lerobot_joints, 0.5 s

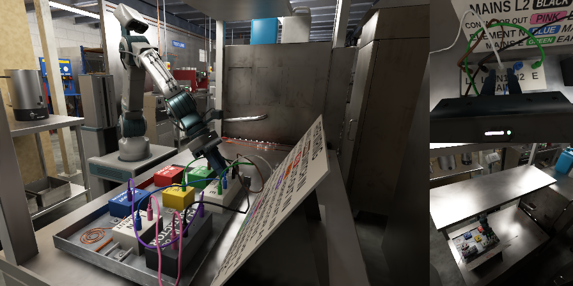R joints 39 28 12 99 30 25 -56, 637 -260 93, 60 0 -80, 2 -100 1, 21. Torso joints 438. Base. Camera 865 -839 356, -39 88 -28, 91 41 1
{"j1.pos": 39.4, "j2.pos": 27.9, "j3.pos": 11.9, "j4.pos": 98.5, "j5.pos": 30.3, "j6.pos": 24.9, "j7.pos": -55.9, "grip.pos": 19, "t1.pos": 437.7, "forward.pos": 0.0, "left.pos": 0.0, "turn_left.pos": 0.0}

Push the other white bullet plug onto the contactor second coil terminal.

{"j1.pos": 40.0, "j2.pos": 21.8, "j3.pos": 7.4, "j4.pos": 91.2, "j5.pos": 30.1, "j6.pos": 46.8, "j7.pos": -40.1, "grip.pos": 19, "t1.pos": 437.7, "forward.pos": 0.0, "left.pos": 0.0, "turn_left.pos": 0.0}
